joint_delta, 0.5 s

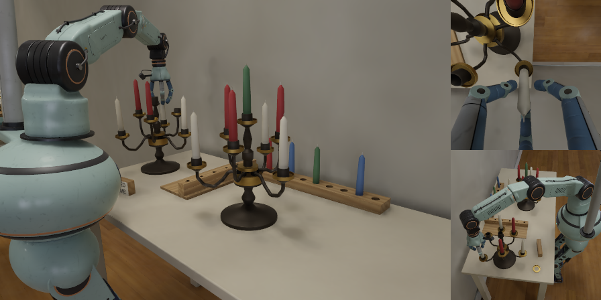R joints -38 60 41 -3 75 -23, 548 421 986, 1 0 -100, 48 88 0, 34, tips 0 -25 146, 21 12 147, -22 12 147. Torso joints 313. Base. Camera -286 -898 1172, 65 71 -26, 73 -68 -3

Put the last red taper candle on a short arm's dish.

R505469446502585490501t500500500i501500499m500500500 B500500500
